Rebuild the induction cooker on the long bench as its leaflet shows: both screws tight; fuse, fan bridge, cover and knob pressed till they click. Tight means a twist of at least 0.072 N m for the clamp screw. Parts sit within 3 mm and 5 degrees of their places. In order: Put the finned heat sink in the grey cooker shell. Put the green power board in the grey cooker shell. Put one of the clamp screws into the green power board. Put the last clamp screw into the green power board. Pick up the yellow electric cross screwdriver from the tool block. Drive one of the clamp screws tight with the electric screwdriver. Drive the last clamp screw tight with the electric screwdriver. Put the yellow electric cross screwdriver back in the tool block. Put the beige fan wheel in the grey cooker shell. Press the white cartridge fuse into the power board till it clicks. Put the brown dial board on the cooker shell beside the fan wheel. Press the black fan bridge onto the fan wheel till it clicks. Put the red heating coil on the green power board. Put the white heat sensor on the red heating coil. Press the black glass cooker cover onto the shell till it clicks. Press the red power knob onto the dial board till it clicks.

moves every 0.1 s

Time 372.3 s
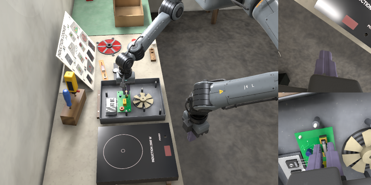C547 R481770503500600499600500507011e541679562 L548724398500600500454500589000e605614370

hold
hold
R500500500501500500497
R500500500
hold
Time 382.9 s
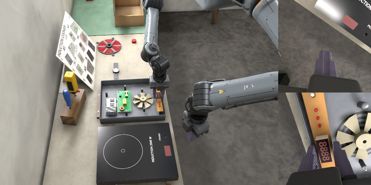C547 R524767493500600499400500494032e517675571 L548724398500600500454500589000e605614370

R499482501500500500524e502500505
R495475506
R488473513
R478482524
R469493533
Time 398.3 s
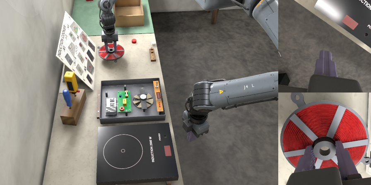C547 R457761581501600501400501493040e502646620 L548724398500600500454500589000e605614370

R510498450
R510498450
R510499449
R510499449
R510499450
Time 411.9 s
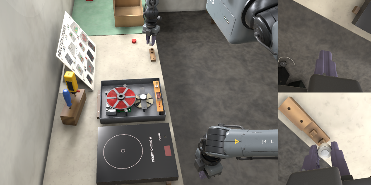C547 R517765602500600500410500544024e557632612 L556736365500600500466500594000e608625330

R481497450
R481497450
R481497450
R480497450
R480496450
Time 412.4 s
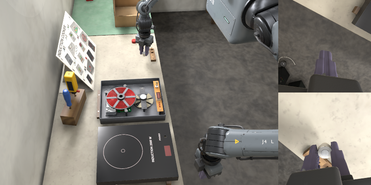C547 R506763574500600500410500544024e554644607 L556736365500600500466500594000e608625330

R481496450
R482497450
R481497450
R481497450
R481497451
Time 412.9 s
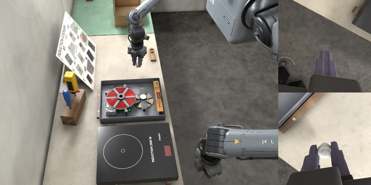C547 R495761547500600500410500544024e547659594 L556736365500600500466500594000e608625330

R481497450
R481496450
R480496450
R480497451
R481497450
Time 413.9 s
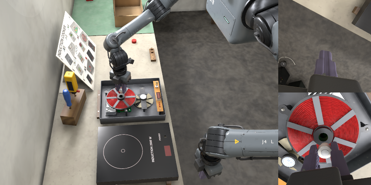C547 R475758493501600500410500544024e522673551 L556736365500600500466500594000e608625330

R496511490
R500508499
R500503500
hold
hold
R500502500
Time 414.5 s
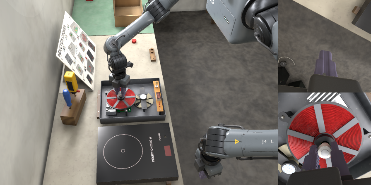C547 R475761492500600500410500544024e522673548 L556736365500600500466500594000e608625330

R500505500
R500507500
R500507500
R500506500
R500504500
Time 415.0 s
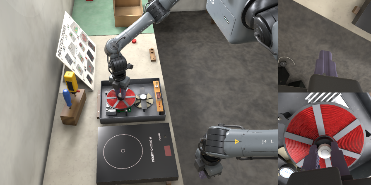C547 R474764492500600500410500544024e522673547 L556736365500600500466500594000e608625330

R500503500
hold
hold
R501500500500500500514
hold
R500500500
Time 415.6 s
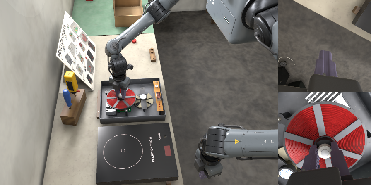C547 R475765492500600500410500544027e522673547 L556736365500600500465500594000e608625330

hold
hold
hold
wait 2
R500492499 L493503501500506500540
R501484497500499500540 L485506501500514500540
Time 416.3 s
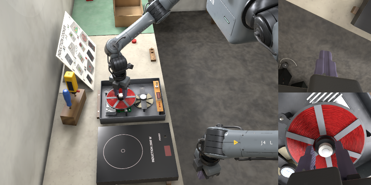C547 R475763492500600500410500544038e522673547 L554737365500600500472500596000e608627330

R506482486500494500540 L474511502500523500540
R512485471500489500540 L466515502500531500540
R517491458500486500540 L461516503500535500540
R519496453500483500540 L460515503499535500540
R520498451500482500527 L461516504499536500540
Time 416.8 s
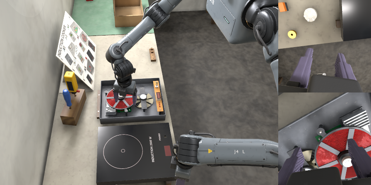C547 R483757473500600500402500520088e520674538 L534745367500600500532500595049e600649338

R520498452500482500500 L461516504500536500540
R520498452500483500500 L460516503500536500537
R517500456500484500500 L460516503499535500500
R511507471500490500500 L461516503499535500500
R505511488500496500500 L461516504500536500500
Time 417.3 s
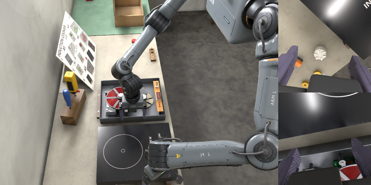C547 R491759452500600500400500494094e520672520 L513754369501600500585499553094e581660347

R502508498 L461516505500536501500
R500503500 L463515504500534501500
R500501500499500500500 L471511502500526500500
L481507501499517500500
L491504500499508501500
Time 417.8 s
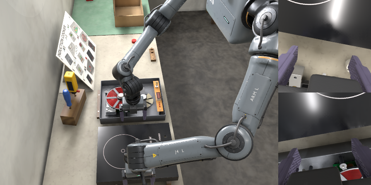C547 R491760451500600499400500494094e520672520 L497760370501600500600500507094e563661355

hold
L501499499500500500500
L500499500
hold
R500501500 L500502500
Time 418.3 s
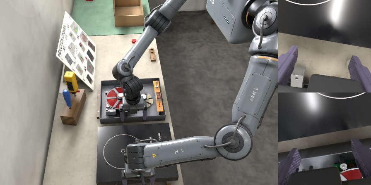C547 R491760451500600499400500494094e520672520 L497760370500600500600500507094e563661355

R499507500 L500508501
R499515500 L500516502
R500523499 L500523503
R500527497 L500526503
R501518493 L500518506
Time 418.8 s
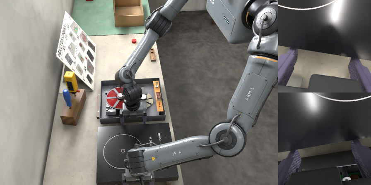C547 R491771451501600500400501494094e521672516 L497771371501600500600499507094e561664359

R501506490 L499507509500500501500
R500501489 L499502510
R500500489 L499501511
hold
L499501512
hold
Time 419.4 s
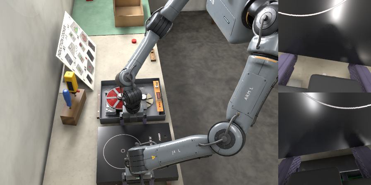C547 R491771449500600501400501493094e521671512 L497771373500600498600500507094e561665360

hold
R501491488 L499493512
R501482488 L499483512
R500466487 L498469511
R499455489 L496459512
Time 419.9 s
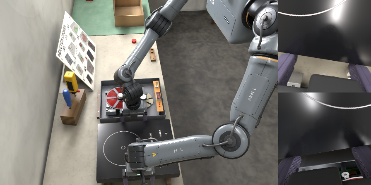C547 R492763449500600501400500493094e520672515 L497762373500600498600500507094e562664357

R499457496 L496460520
R499466506 L496469529
R499478519e496501520 L495482543
R498488528e498502529 L494491552
R497493534e497501535 L493495558e481505517
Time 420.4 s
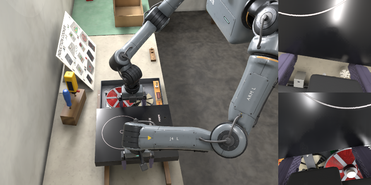C547 R490752464500600501400500493094e519673527 L496752387500600498600500507094e561663358

R497495536e492493540 L494497559e476500517
R497495535e487486542 L494497559e475500519
R497495536e486481542 L494497560e474499521
R498496536e487478541 L494497560e476502525
R497495536e488474539 L494496560e476502528
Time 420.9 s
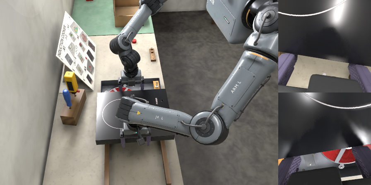C547 R489752489500600502400500493094e514665553 L494752413500600498600500507094e549663367

R497495536e493476537 L494496559e475501530
R497496535e502483535 L494496559
R498496535 L495496559
R499496536 L495496559
R498496535 L494496558
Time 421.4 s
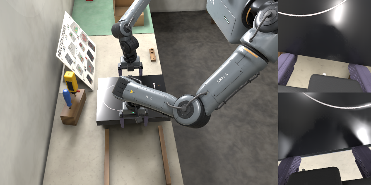C547 R487752515500600501400500494094e516655574 L492752439501600498600499506094e538664384

R497497532 L494496556
R498501524 L496499548
R498505515 L497504539
R499512506 L497510529
R500516500 L497515524
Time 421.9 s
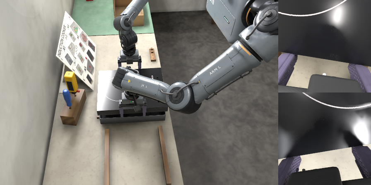C547 R486756531500600501400500494094e522651584 L491757454501600498600499506094e534665399

R500516494 L498515518
R501512490 L499510514
R500505488498500500500 L498503512
L498498512
hold
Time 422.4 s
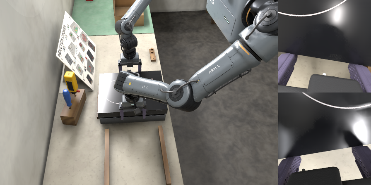C547 R486762532500600502400500494094e523654583 L491762455501600498600500506094e535667403

hold
R499500488 L498498512
R499503488497500500500 L498501512
R500505488 L498503512
R500506488 L499504512
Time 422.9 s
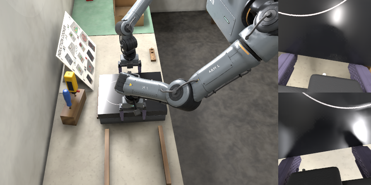C547 R486765532500600501400500494094e523655582 L491765455500600498600500506094e535667403

R500506488 L498504511
R500505488 L498504511
R500504488 L498504512
R500504488 L499503512502499501500
L499503512
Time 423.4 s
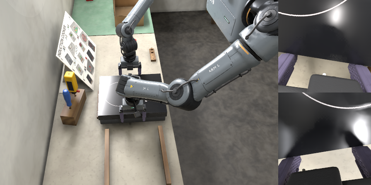C547 R486767532500600501400500494094e523656581 L491767455500600498600500506094e535667404

R500503488
hold
hold
R500500495 L500499505
R499496501 L500495499
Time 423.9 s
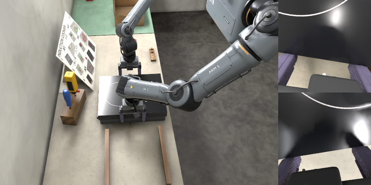C547 R486768532500600499400500494094e523656581 L491767455500600499600500506094e536668404

R499483506 L501483494
R499472509 L500472491
R499472507 L499472494
R500479503500500500500 L500478497
R501489501 L501489499
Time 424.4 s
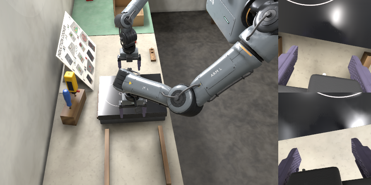C547 R485755534499600499400499494094e524650587 L491755453499600500600501507094e535666397

R500496499 L500497500
hold
L500500500
R500501501500500500460 L501500498
R501502508500504500460 L506499493500496500500
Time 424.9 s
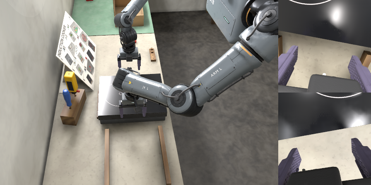C547 R485755535500600499400499495094e524650588 L491755452499600500600501508094e535666396

R502503518500509500460 L511497485500491500500
R503504532500515500500 L520495474500484500500e515505470
R503506543500520500465 L526492465500479500500e516499459
R503507548500522500500 L530492460500476500500e514490453
R503508548500523500500 L530492459500475500500e512483452
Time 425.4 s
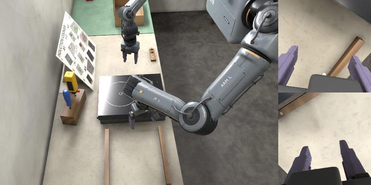C547 R487758555499600500404500528054e531646596 L504751435499600499590502543094e543666378

R503508548500523500500 L530492459500475499500e512479453
R503507548500523500500 L530491459500475499500e514476455
R503507549500523500500 L530491460500475499500e523480458
R503507549500523500500 L531492460501476499500e531486462
R504507549500523500500 L531492460501476499500
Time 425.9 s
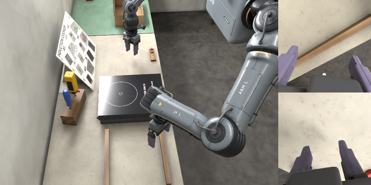C547 R488762583500600500426500567050e538641602 L521746413500600500561500579094e554655354

R504507548500523500500 L530491459500475500500
R503507548500523500500 L530491459500475500500
R503507548500523500500 L530492460500476500500
R503507548500523500500 L530492460500476500500
R503507549500523500500 L530492460500476500500
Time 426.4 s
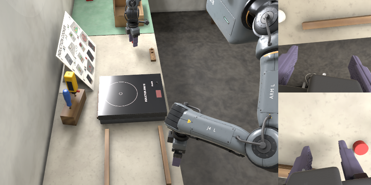C547 R490766609500600499462501593050e541641603 L538741390500600500517500598094e576644337

R503507548500523500500 L530492459500475500500
R503507545501522499500 L530491460500475500500
R502505535501517500500 L530491460501476500500
R501503523500511500500 L528492462501477500500
R501502512500505500500 L522494470500482500500
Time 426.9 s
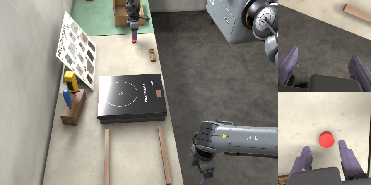C547 R492769628501600499493501600050e536648597 L554737369500600500472500596094e597624328

L514496481500489500500
L506498491500495500500
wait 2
L500500500500500500500
R501500500
R501503500
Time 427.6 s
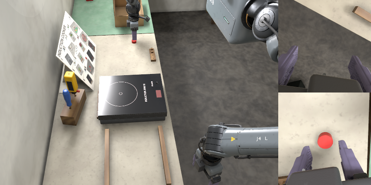C547 R491769629500600500493500600050e536649597 L556736365500600500465500594094e600618327

R500508501
R499514500
R501521499500501499500e477523465
R499518500501500500500e477523462
R495510501e489514477
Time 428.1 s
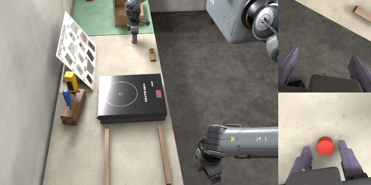C547 R491777628500600500494500600050e528658584 L556736365500600500465500594094e600618327

R499506502e498506492
hold
hold
hold
R500500500500500500460
R500500500500500500460
